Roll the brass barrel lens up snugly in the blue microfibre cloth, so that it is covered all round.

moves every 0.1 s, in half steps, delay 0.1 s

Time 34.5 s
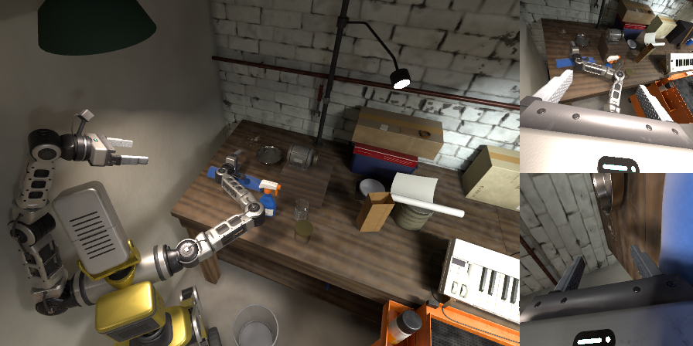C547 R479756523535526590491596476079e500733414 L416637400568554549565487425110e344668357

R519514540505500498500e475462525
R518514537e476468523
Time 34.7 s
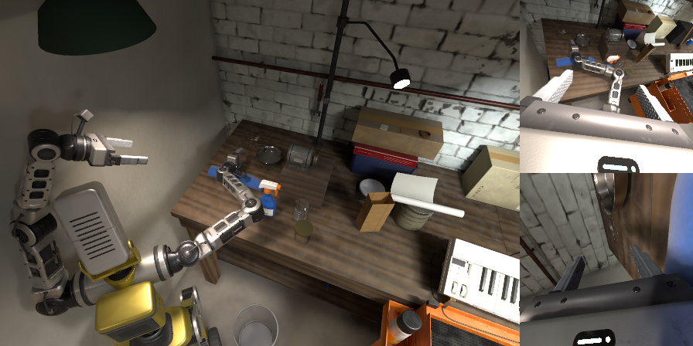C547 R481757527535525590491597476080e497729417 L417637400568554549565487425110e345669356

R515512531505502498500e478478520
R512510520505502498500e482486517
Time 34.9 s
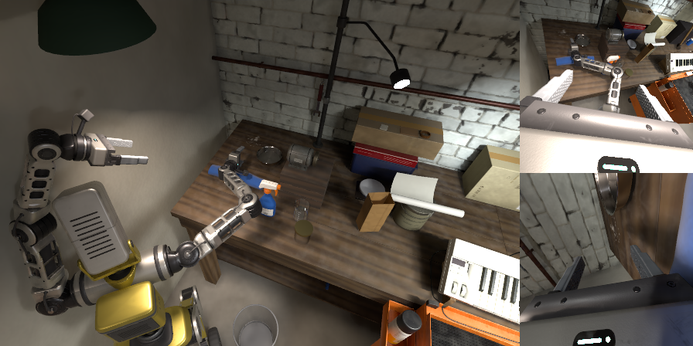C547 R482757531535525590491597477080e495726419 L416637400568554549565487425110e345669357

R508508511e491494509
Re499502502
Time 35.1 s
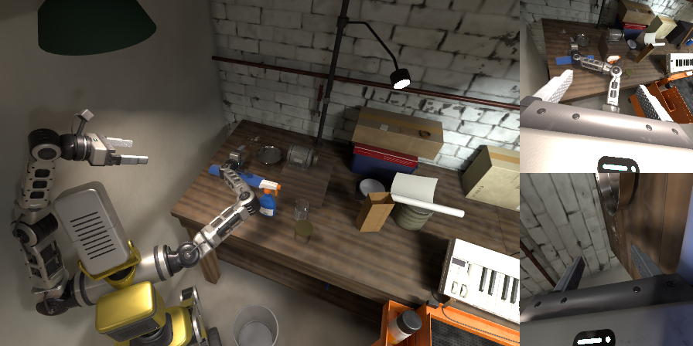C547 R482757532535524590491597478080e494725420 L417637400568554549565487425110e345669356

hold
hold
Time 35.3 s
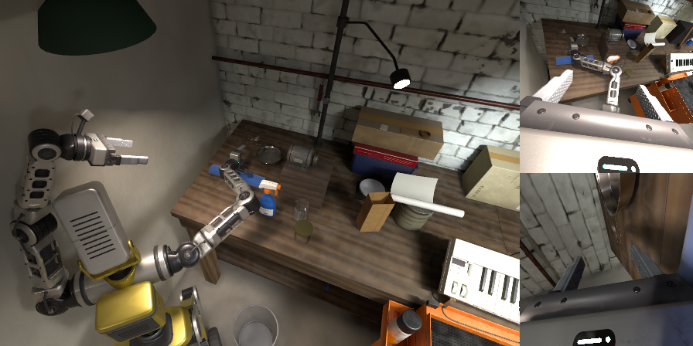C547 R482757532535524590491597478080e494725420 L417637400568554549565487425110e345669356

hold
R503504499
R504502500
R504498500e505514498
R504496502
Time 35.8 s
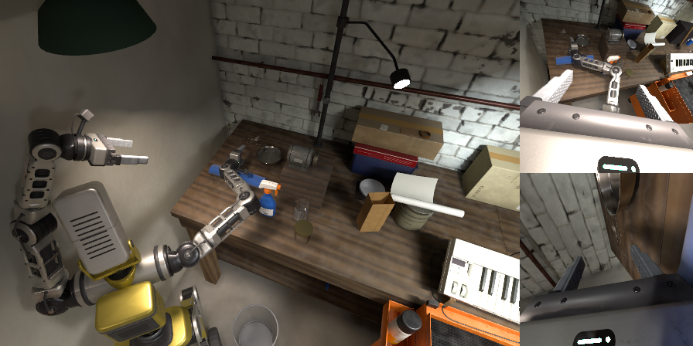C547 R483757532535524591491597478080e494726419 L417637401568554549565487425110e345669357

R504494502
R502488501e504508497
